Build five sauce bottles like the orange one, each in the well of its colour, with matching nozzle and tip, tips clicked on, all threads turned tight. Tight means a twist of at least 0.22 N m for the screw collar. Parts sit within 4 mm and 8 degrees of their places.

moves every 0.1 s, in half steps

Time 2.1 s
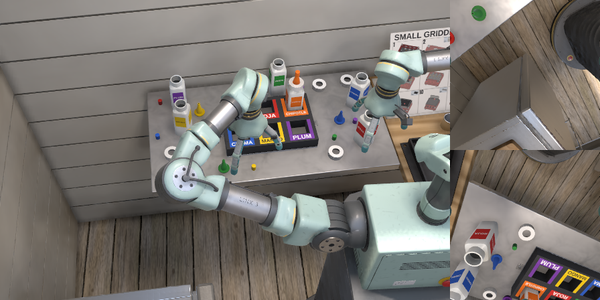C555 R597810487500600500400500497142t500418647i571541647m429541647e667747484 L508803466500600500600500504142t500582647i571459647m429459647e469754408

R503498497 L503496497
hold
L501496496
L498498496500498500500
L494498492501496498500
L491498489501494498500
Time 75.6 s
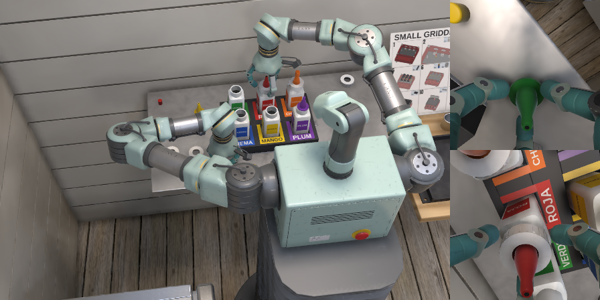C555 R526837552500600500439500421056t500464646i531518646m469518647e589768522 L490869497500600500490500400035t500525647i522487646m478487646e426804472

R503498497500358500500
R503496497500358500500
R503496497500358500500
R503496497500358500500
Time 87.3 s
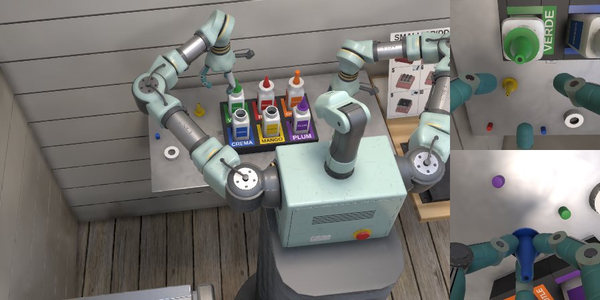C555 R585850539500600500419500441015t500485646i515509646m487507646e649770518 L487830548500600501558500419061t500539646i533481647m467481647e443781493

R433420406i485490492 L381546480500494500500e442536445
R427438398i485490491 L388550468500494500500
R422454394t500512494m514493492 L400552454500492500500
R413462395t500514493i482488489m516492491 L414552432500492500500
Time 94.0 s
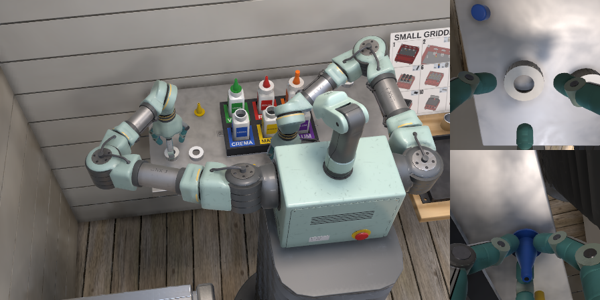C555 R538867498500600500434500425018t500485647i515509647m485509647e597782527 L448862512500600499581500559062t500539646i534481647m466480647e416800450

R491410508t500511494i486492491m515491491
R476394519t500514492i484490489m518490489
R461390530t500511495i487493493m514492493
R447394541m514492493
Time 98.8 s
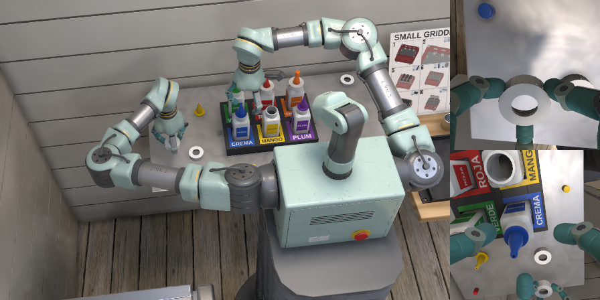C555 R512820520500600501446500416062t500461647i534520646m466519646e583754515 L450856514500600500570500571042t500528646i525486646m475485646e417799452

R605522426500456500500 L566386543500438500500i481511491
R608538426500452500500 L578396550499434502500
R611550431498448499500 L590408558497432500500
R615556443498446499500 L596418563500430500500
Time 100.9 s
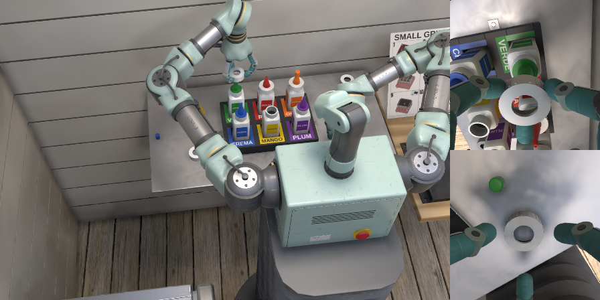C555 R582862510500600500550500414062t500461647i534520646m466519646e644773521 L502820550500600500456500590041t500528646i525486646m475485646e454781502

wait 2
R500498497
R498498499 L498498496
Li481510492m519513491
hold
R500498497
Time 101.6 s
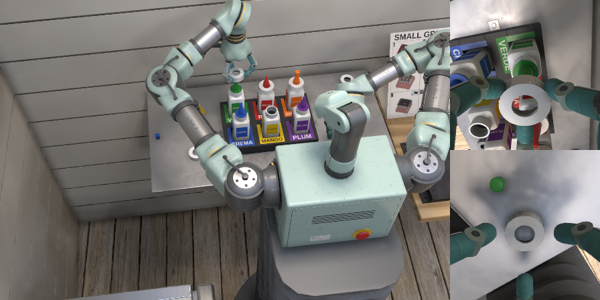C555 R581862510500600500550500413062t500461647i534520646m466519646e644773521 L501820550500600500456500590041t500528646i524485646m474486646e454781502

hold
hold
R500508497 L500508497502466501500e502504501
R498518496 L500522497502430501500e502522504
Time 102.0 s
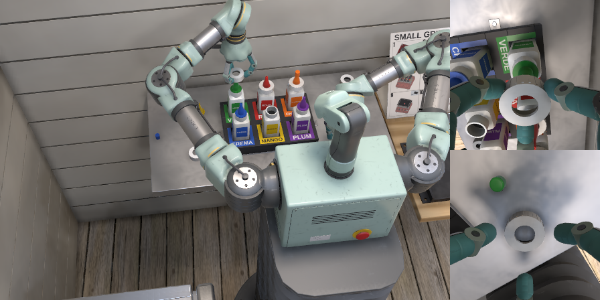C555 R581862510500600500550500414062t500461647i534520646m466519646e644773521 L501821550500600500448500585041t500528646i524485646m474486646e454781502

R498532496 L500540497502394501500e502540504
R500538497e491528508 L500550497500374500500e504560508
R500540497 L501556496500362500500
R500532500 L503548497500358500500
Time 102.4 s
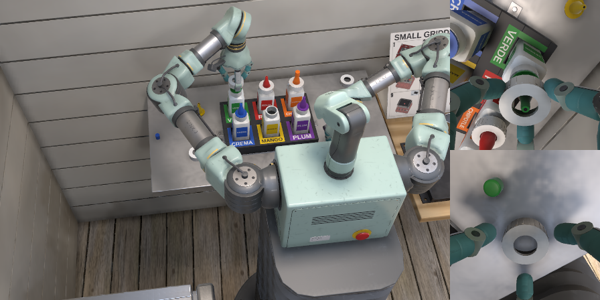C555 R581869510500600500550500413062t500461647i534520646m466519646e642777522 L501829550499600500404499529041t500528646i524485646m474486646e453790502

R500524497 L504538495500358500500e509550505
R501514496 L503528497500362500500e507532504
L503518497500362500500e506518502
L503514497500362500500e506514502
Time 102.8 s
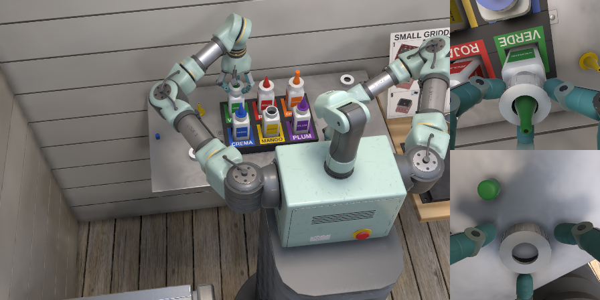C555 R581871509500600500550500413062t500461647i534520646m466519646e642780523 L502835550499600499413499450041t500528646i524485646m474486646e454797503

R501498498 L504510498500358500500e509514505
L504508498500356500500e512526505
L503506500500372500500e512526505
L501502498500398500500i482511492m520511491
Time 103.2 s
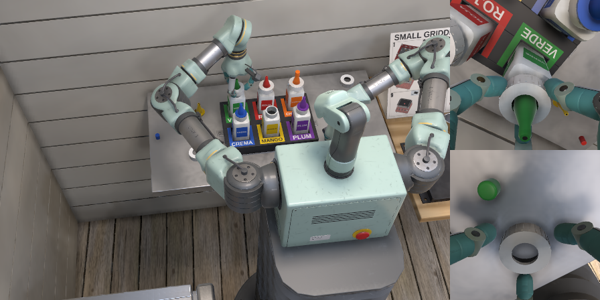C555 R581871510500600500550500414062t500461647i534520646m466519646e642780523 L502836550500600499474499403041t500529646i527489646m477483646e455800503

L501502498500434500500i480508492m517514492
L504500498500464500500i477503492m514518492
Li474499492m511521493
L503500500t500484494i475497492m511523492
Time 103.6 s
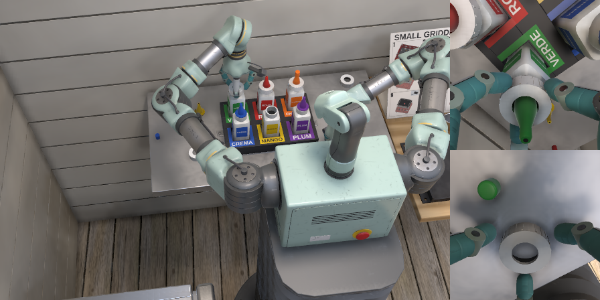C555 R581872509500600500550500414062t500461647i534520646m466519646e642780523 L502836550500600499495499400041t500528646i527494645m478480646e456801503

Li476496492m511524491
Li476494493m511525491
L501500498500508500500t500479491i471497489m518529486
L500500497500540500500t500473486i464502482m526533478
L498500499500576500500t500472486i463502482m528533477e493470499
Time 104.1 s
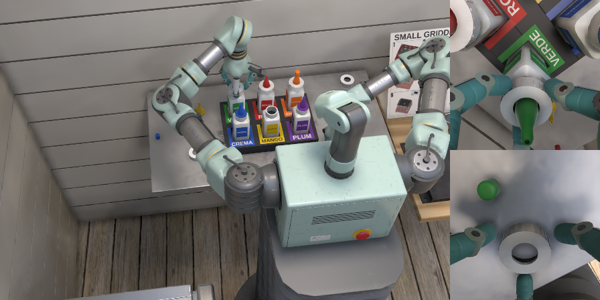C555 R581872509500600500550500413062t500461647i534520646m466519646e642780523 L502837550500600499488499401040t500528646i524492645m475482646e456801503

L498502499500608500500m529532477
L497502497500628500500i468505484m532529478
L495504496500640500500t500474487i475509486m538525477
L494504498500644500500i482514488m544518477
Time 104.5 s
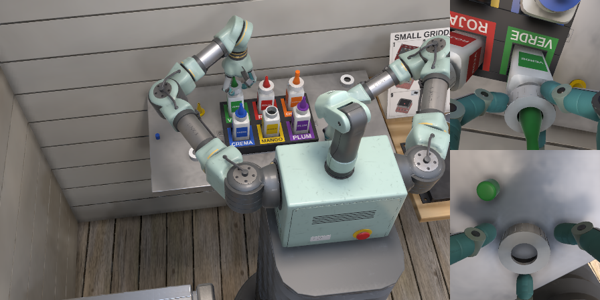C555 R581872510500600500550500413062t500461647i534520646m466519646e642780523 L502837549499600500428499430041t500524644i510480643m461495646e453794502

L496502499500646500500t500478489i486520489m547511477
L497502500500646500500i487521489m549510477
L497502500500646500500
L498502499500646500500i483520488m546513477
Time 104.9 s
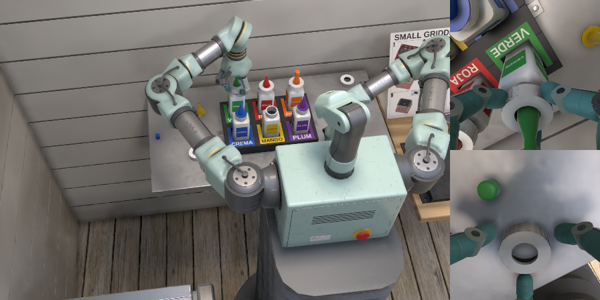C555 R581872510500600500550500413062t500461647i534520646m466519646e642780523 L501837550499600501400499507040t500524644i516483644m465489647e452789501

L498502499500646500500t499478489i479519486
L500502500500646500500
L499502502500646500500t499477489i474517485m542519476
L499502502500646500500
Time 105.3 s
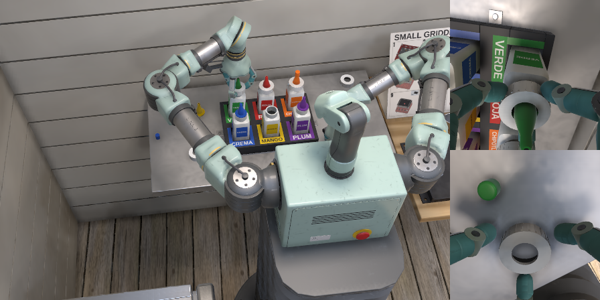C555 R581872510500600500550500413062t500461647i534520646m466519646e642780523 L501837550500600500438500579040t500525644i521486644m470485646e451784500

L499502502502646501500
L502502501502646501500t499477489i472515485m539519477
L503502500502646501500
L503502500501646498500t499477489m539519477
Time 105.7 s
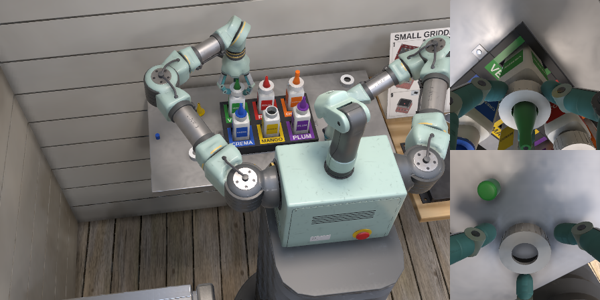C555 R581872510500600500550500413062t500461647i534520646m466519646e642780523 L501837550500600500517500599040t500525645i522486645m471485646e451779500

L503502500501646498500t499477489
L503502500501646498500t499477489m539518477
L504500498503646500500t499477489i472514485
L503500497503646500500t499477489
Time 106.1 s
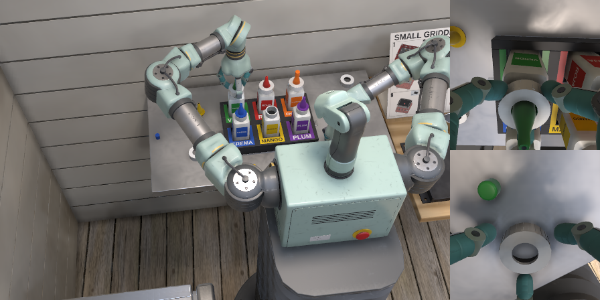C555 R581872510500600500550500413062t500461647i534520646m466519646e642780523 L502837551501600500585500553040t500525645i522486645m471484646e452775500

L503500497501646498500t499477489m539519477
L503500497501646498500t499477489
L503500497501646498500t499477489
L501500496501646498500t499477489
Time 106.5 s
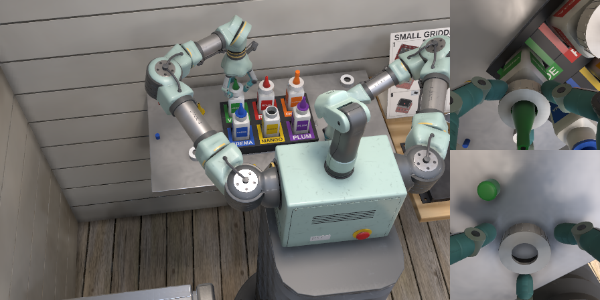C555 R581872510500600500550500413062t500461647i534520646m466519646e642780523 L502837550501600499596499472040t500526645i523487645m472484646e453772500

L501502496500646500500t499478489i472513485
L501502496500644500500t498478489
L500502497500644500500t498478489
L500502497498638499500t498478489
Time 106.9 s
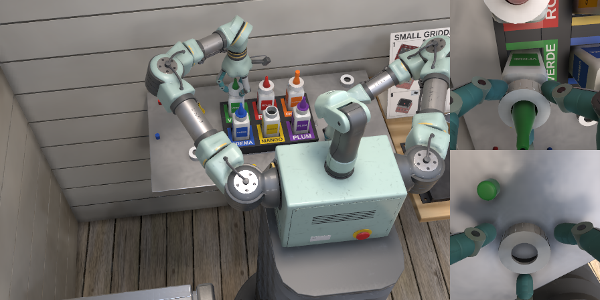C555 R581871509500600500550500413062t500461647i534520646m466519646e642780523 L502837550500600499544499410040t500526645i523487645m472484646e454769500

L498502496500618500500t498478489i472512485
L500502497500590500500t498478489m539519476
L500502497500554500500t498478489
Lt498478489
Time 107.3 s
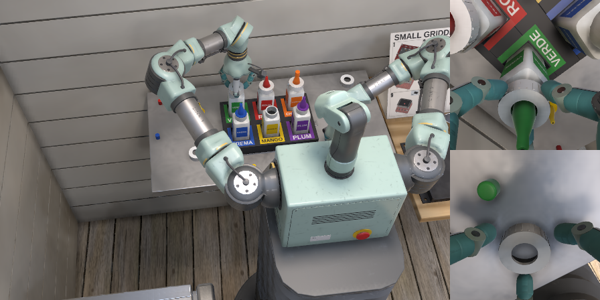C555 R581872510500600500550500413062t500461647i534520646m466519646e642780523 L502837550499600499488499401040t500525645i523486645m472484646e455767499

Lt498478490
Lt498479490
Lt498479490
L500498497t498479490i472511486
Lt498479490
Lt498479490m539519476
Lt498479490
